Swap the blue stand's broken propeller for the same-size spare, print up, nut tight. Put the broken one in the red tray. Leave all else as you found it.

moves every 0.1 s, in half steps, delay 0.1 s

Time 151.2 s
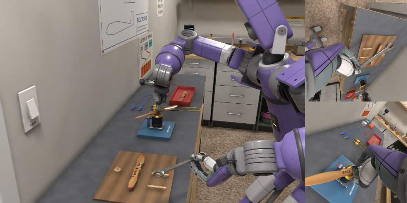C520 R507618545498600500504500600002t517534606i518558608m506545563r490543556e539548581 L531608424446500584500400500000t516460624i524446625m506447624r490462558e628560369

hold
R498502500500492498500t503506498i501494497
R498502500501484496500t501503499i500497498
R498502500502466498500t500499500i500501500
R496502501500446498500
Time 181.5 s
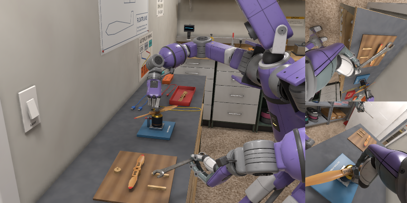C520 R505619545500600502484502401002t517535606i518558608m507545563r490543555e563558608 L531608424446500584500400500000t516460624i524446625m506447624r490462558e628561369

R501502504498584500500e546498525 Le500500502
R500502502498582500500
R502502502498580502500e523516511 Le500500498
R502502502498580502500
R502502502500586500500
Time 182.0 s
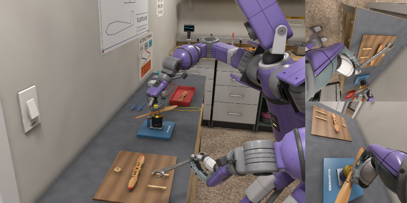C520 R506619545500600501420500440002t517535606i518558608m507545563r490543555e574559614 L531607424446500584500400500000t516460624i524446625m506447624r490462558e628561369

R500500502500592500500
R500500502500598502500
R502500502500604502500
R502500500500608500500
R502502500502610500500
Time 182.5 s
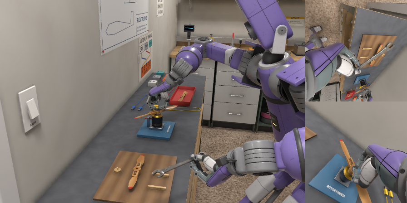C520 R506619546500600499403500525002t517534606i518558608m507545563r490543555e565558609 L531608424446500584500400500000t516460624i524446625m506447624r490462558e628561369

R502502500502610500500e411490419
R502502498502610500500e420484415
R500502498502606500500e435464418
R500502498502598500500e450456423 Le500500500
R500500498502580498500e466462440 Le500504500
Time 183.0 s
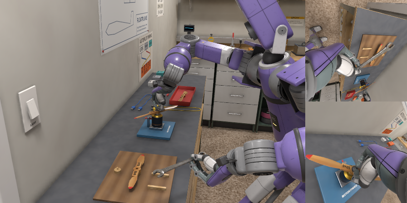C520 R507619545499600499466500594002t516534606i518558608m507545563r490543555e544554590 L531607424446500584500400500000t516460624i524446625m506447624r490462558e628561369

R498500498502560498500e479478458
R498500500502538498500
hold
hold
R498502500500500500500
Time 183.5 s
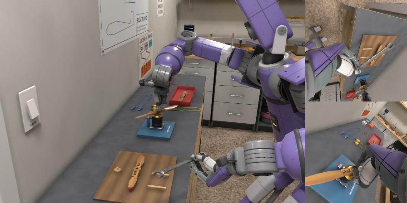C520 R507619545499600500504500600002t516534606i518558608m507545563r490543555e539549581 L531608424446500584500400500000t516460624i524446625m506447624r490462558e628561369

hold
hold
R498500500t503507497
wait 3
Rt502504498i501496498
Rt500501500i500499500
Rt500499500i500501500
Rt500498500i500502500
R500502500t501497501i500503500
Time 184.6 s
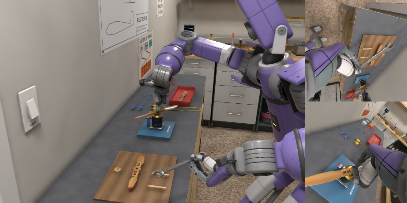C520 R507619545499600500504500600003t516534606i518558608m507545563r490543555e539549581 L531608424446500584500400500000t516460624i524446625m506447624r490462558e628561369

R502502500500500500500t500497501i499503500
R502500500t500495501i499505500m500499503r500499503
Rt500497500m500499506r500497506
Rt501499499m500500506r500498507
Rm500500506r500499506
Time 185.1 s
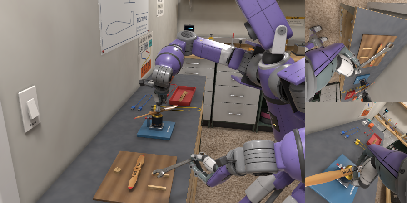C520 R507619545499600500504500600011t516528607i517564608m507544567r490541560e539549581 L531608424446500584500400500000t516460624i524446625m506447624r490462558e628561369

Rm499499505r500500504
Rm499499504r500500503
R500496500m500500502
R498484500e503478495
R498474500e504468491
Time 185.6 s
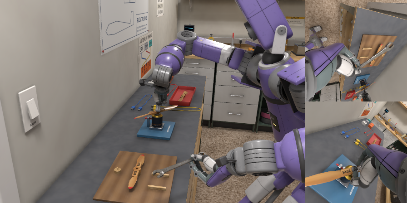C520 R507618545499600500504500600011t517529606i517565608m506543574r490541566e539549581 L531608424446500584500400500000t516460624i524446625m506447624r490462558e628561369

R500470498m500500501e505472493
R500476498500500498500
R500488500
hold
hold
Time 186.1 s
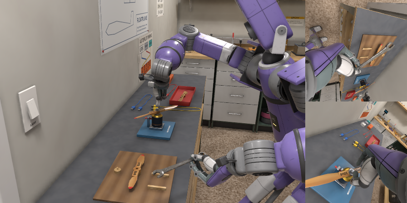C520 R507613545500600500504500600011t517529606i517565608m506543574r490541566e540543580 L531608424446500584500400500000t516460624i524446625m506447624r490462558e628561369

R500500500500494500500t500501500i500499499
R500500500500484500500t500502500i500497499m500500499
R498500500500466500500t501504499i501495498m500500497r500500498
R498502500500448500500t500501500i500499500m499500500r500499500
R500504502500426500500m500500501e526496537
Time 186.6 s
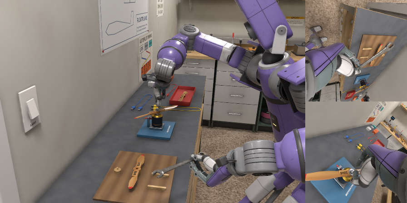C520 R507613545500600500486500599006t518531606i518561607m506543572r490541565e542543582 L531608424446500584500400500000t516460624i524446625m506447624r490462558e628561369

R500504502500410500500
R500502502500400500500i500501500
R498504502500392500500
R498506502500386500500
R498506502498388500500e590560585
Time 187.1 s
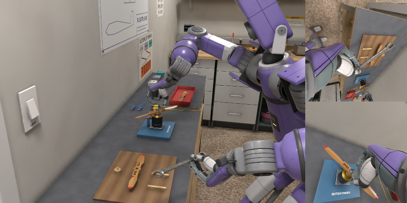C520 R506614545501600501415500552008t517531606i518563608m506543574r490540566e553545598 L531608424446500584500400500000t516460624i524446625m506447624r490462558e628561369

R498504502498390500500
R498504502498396500500
R498504500498404500500
R496504501498412500500
R496502501498416498500
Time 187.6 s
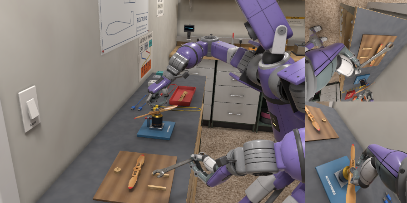C520 R506615545500600501409501460008t517530606i518563608m506543574r490540566e573557613 L531608424446500584500400500000t516460624i524446625m506447624r490462558e628561369

R496502501498416498500
R496502499498416500500
R496504499498412500500e466510485 Le500500498
R498504498500406500500e451518474
R500506498500398498500
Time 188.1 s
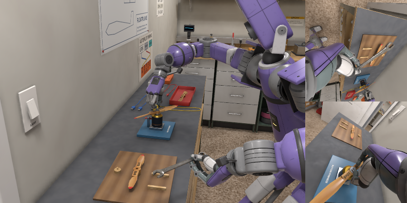C520 R505616545500600501464501407008t517530606i518563608m506543574r490540566e571559613 L531607424446500584500400500000t516460624i524446625m506447624r490462558e628561369

R499504496500392498500
R501504496500386500500
R501506496500384500500e420502431
R502504498502388500500
R502504498502384500500e429486419
